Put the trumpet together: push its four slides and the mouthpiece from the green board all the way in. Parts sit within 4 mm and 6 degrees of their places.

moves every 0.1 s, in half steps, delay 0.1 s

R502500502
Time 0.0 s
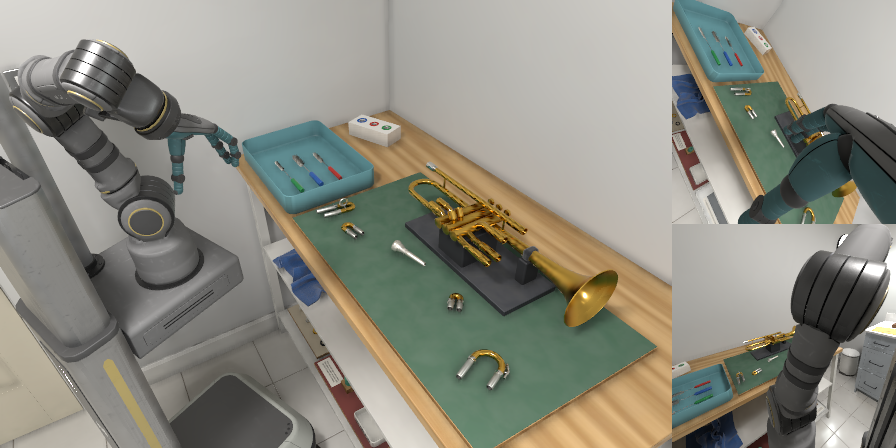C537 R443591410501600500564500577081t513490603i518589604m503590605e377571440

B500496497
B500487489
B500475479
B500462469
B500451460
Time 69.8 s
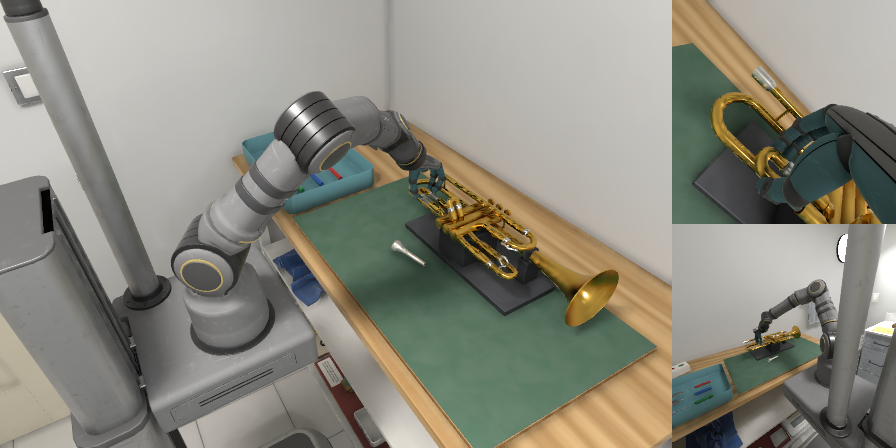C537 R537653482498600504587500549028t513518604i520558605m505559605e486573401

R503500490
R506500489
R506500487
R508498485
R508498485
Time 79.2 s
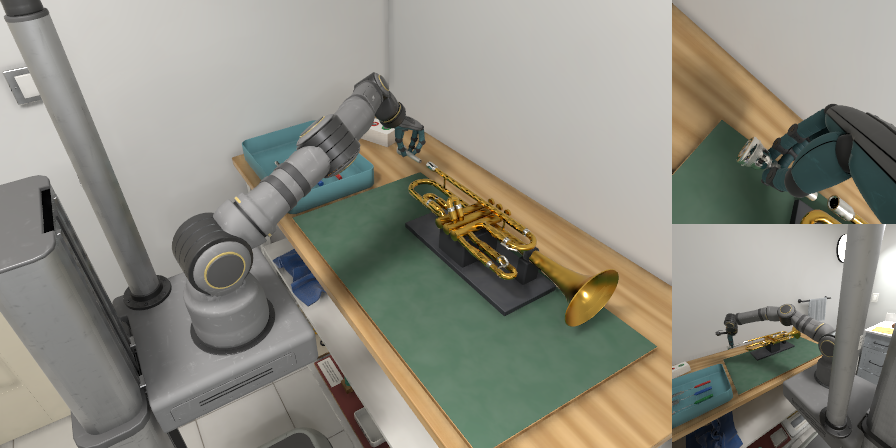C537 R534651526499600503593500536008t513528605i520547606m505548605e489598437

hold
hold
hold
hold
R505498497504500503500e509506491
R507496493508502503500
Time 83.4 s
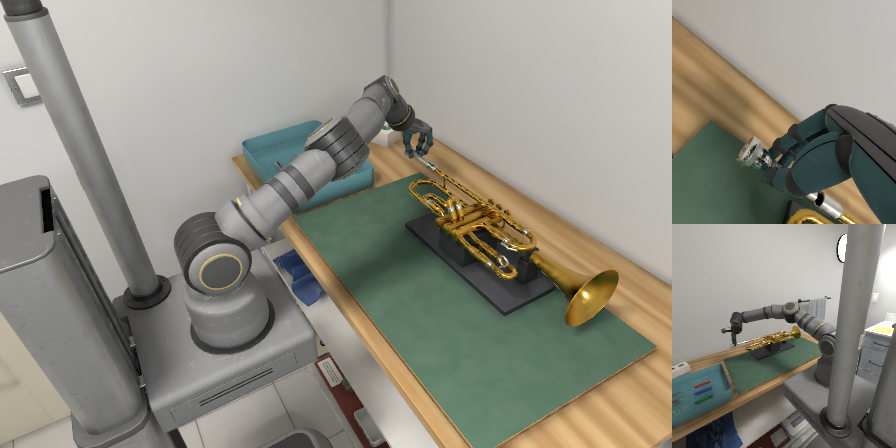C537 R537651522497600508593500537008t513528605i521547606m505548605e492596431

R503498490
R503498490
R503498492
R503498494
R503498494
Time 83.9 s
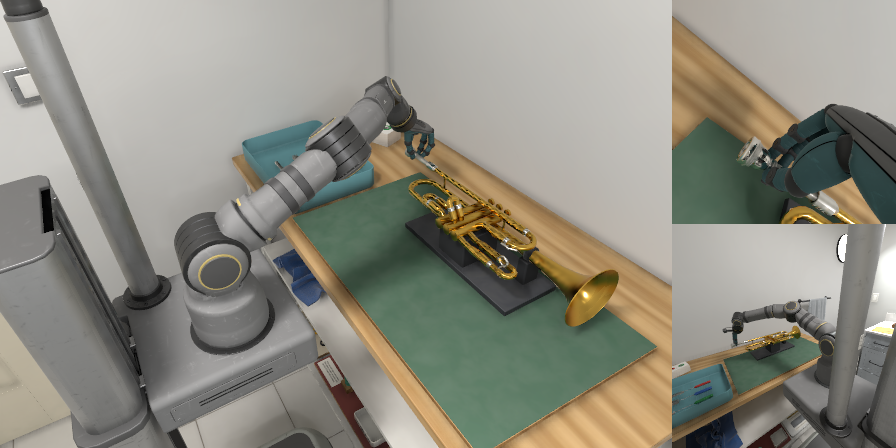C537 R538651521497600508593500537008t513528605i521547606m505548605e493595430

R503498494
R503498492
R503498492
R505498491
R506498487
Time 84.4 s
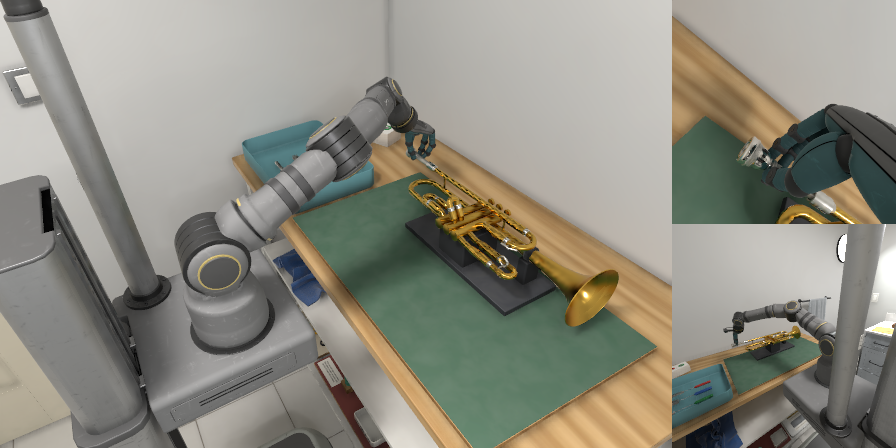C537 R539651520497600508593500537008t513528605i521547606m505548605e493595429

R508498485
R508498485
R506498485
R506498485
R506498485
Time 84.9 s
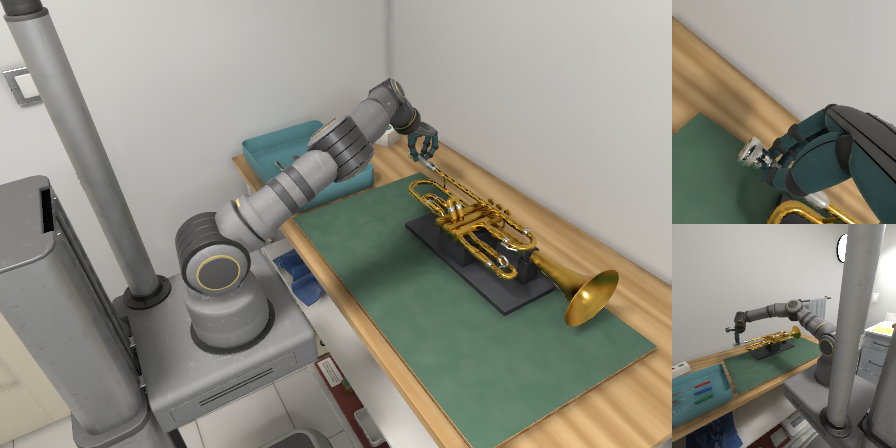C537 R540651517497600508593500537008t513528605i521547606m505548605e494594427

R506498489
R505498491
hold
R503498492
hold
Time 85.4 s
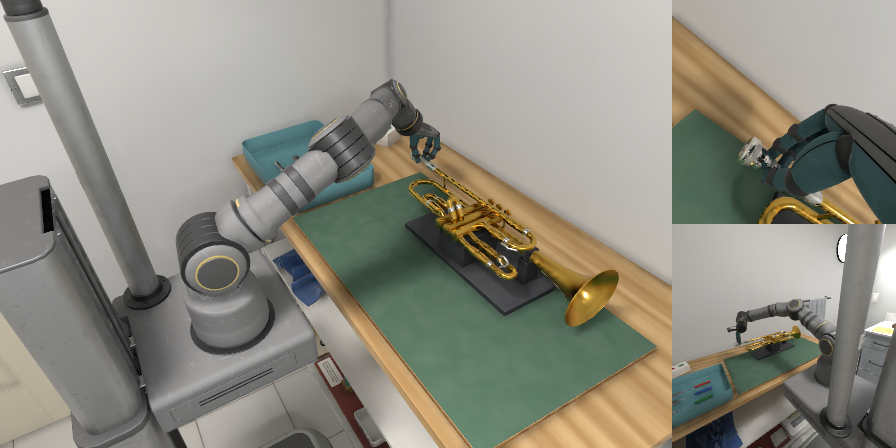C537 R541651516497600508593500537008t513528605i521547606m505548605e494593425

R500498498
hold
hold
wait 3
Rt501508498i499496499m500496499
R502496498t500502500i500499500m500499500
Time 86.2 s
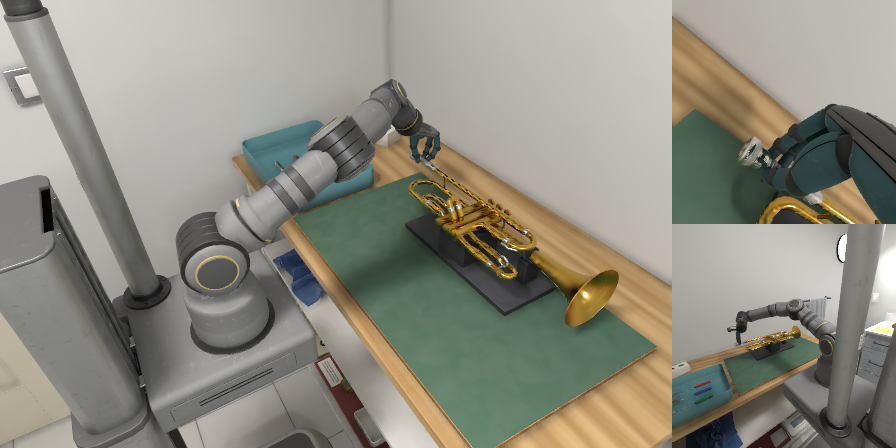C537 R541650516497600508593500537008t513528605i521547606m505548605e494593425

R502494498t500499500i500501500m500501500
R500490498t500499500i500501500m500501500
R500480498t500498499i500502499m500502499
R501468494t500498500i500503500m500503500
R502454486500496500500t500494500i499509500m500507500
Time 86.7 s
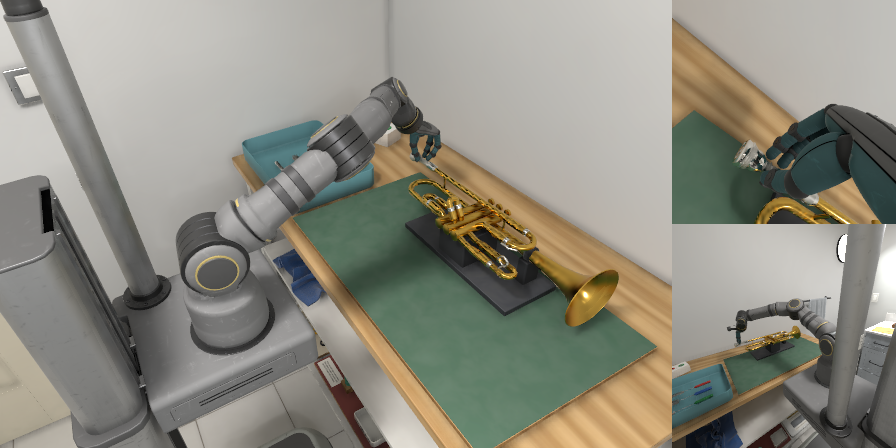C537 R541648515497600508593500537013t513525605i521549606m505551605e494592425

R500444472498490500500t500490500i499513500m500512501
R499442439498482498500t500486499i499514499m500516500
R496444406496474497500t500491499i500512499m500511500e501446397
R493452375496470497500t500495500e498442368
R489456359496468497500i500503500e488446355
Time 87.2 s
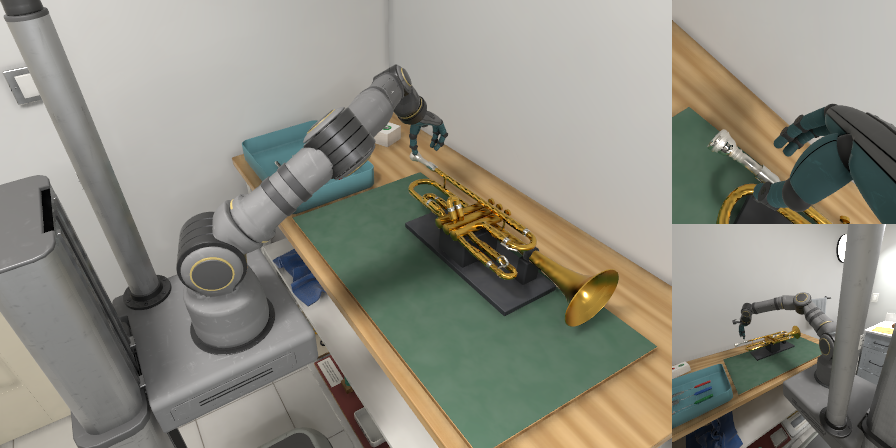C537 R541639506497600507589499546042t513512604i520566605m505567605e494586417

R488462351496466497500e476452349
R487464346496466497500e466466349
R487466344494466497500e460482350
R487466346494466497500e457498354
R488464355496468497500e458514364
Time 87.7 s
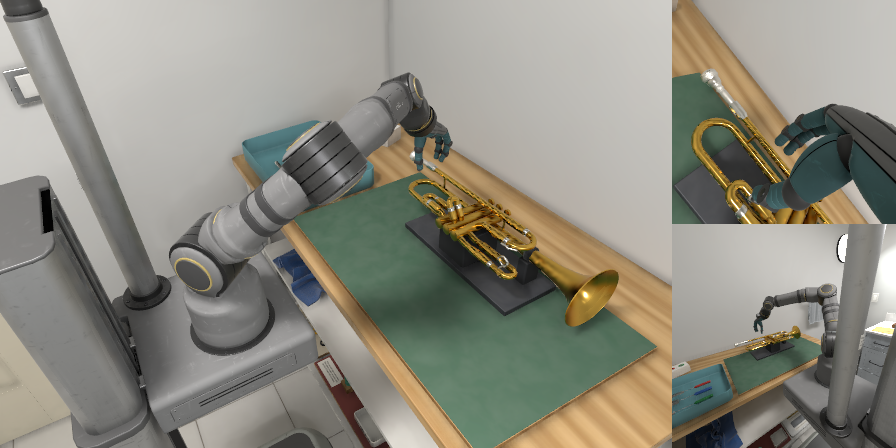C537 R539632477499600503577499564044t513511605i520568605m505568605e490577388

R490462367496470497500e460526379
R491460387496472497500
R493460410498476498500
R495464441498482500500
R498470463498486500500
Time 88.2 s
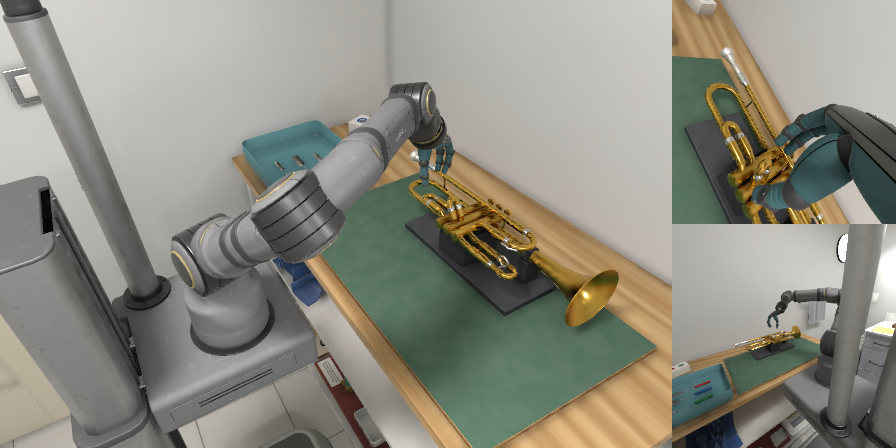C537 R537625454501600501563499578044t513511605i520568605m505568605e482581365

hold
R501490492
hold
hold
hold
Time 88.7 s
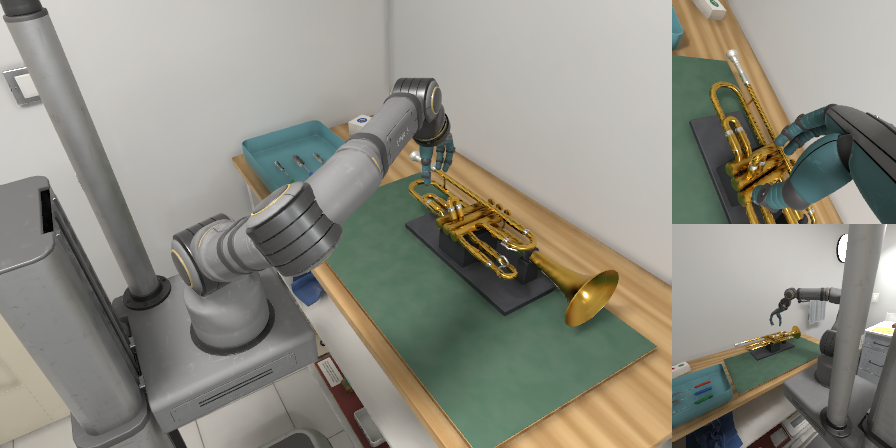C537 R536622450501600500559500581044t513511605i520568605m505568605e481583362

hold
hold
hold
R500500502
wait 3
R502500500
hold
hold
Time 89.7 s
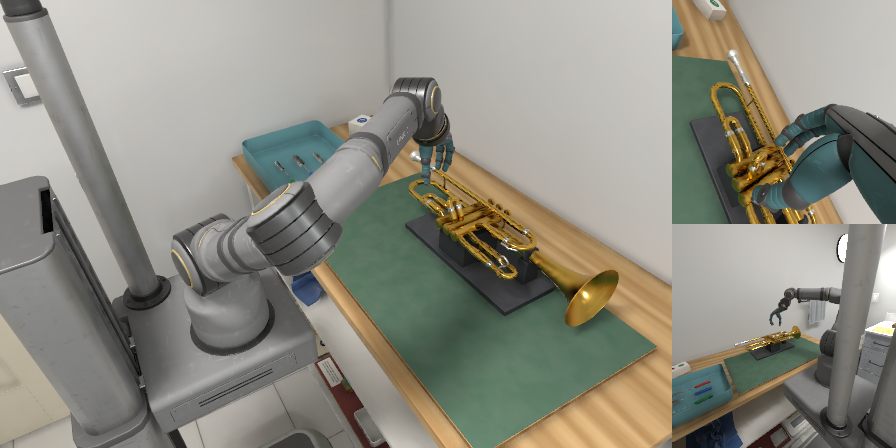C537 R536622451501600500559500580044t513511605i520568605m505568605e481583362

hold
hold
hold
hold
hold
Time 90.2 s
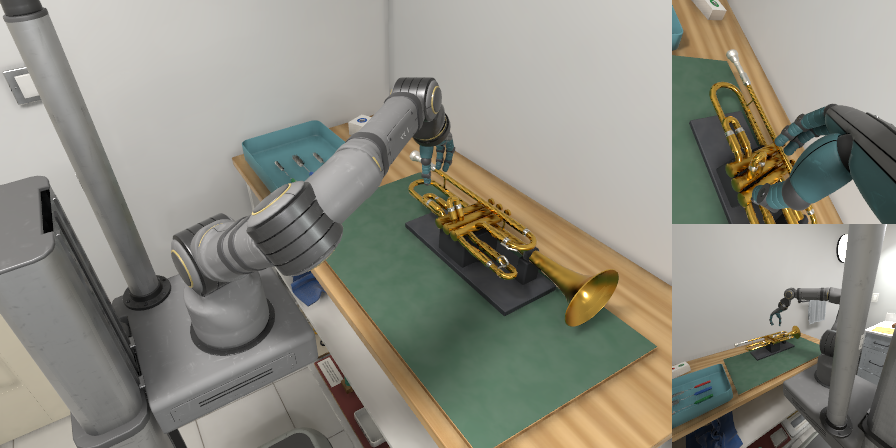C537 R537622451501600500559500581044t513511605i520568605m505568605e481583362

done
